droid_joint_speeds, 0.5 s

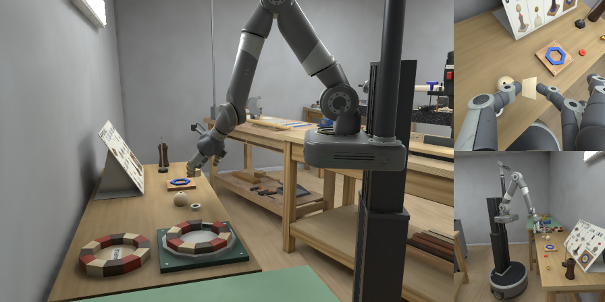R joints 1 27 10 138 57 -34 67, 571 -7 1009, 59 -22 -78, -26 -96 8, 27, tips 0 -27 176, 30 113 166, 0 23 178, -30 113 166. Torso joints 876. Base. Camera 156 1220 1366, 22 -95 -22, -97 -22 -2

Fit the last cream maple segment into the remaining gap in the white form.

[-0.52, -0.03, 0.16, 0.10, 0.62, -0.21, -0.03, 0.92, 0.000, 0.000, 0.000, 0.000, 0.000, 0.000, 0.000, 0.000, 0.000, 0.000, 0.000, 0.000, 0.000, 0.000, 0.000, 0.000]
